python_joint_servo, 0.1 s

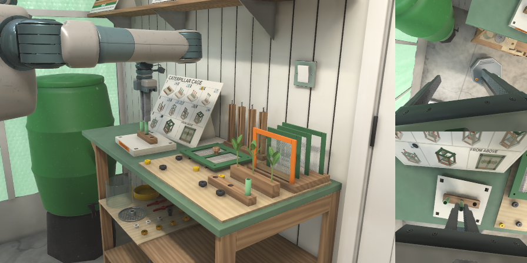R joints 89 25 -96 94 -92 83 -86, 629 -90 123, 0 0 -100, -43 -90 0, 15. L joints 110 78 -83 128 -69 108 -127, 397 420 339, 0 0 -100, 0 -100 0, 128. Torso joints 782. Base. Camera -484 -1012 456, 83 50 -26, 52 -86 0
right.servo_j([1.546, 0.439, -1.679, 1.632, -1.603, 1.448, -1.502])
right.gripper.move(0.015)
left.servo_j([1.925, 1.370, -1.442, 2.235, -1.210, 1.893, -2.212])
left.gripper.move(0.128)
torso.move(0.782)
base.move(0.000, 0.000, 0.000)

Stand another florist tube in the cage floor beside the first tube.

right.servo_j([1.537, 0.438, -1.683, 1.632, -1.612, 1.441, -1.500])
right.gripper.move(0.000)
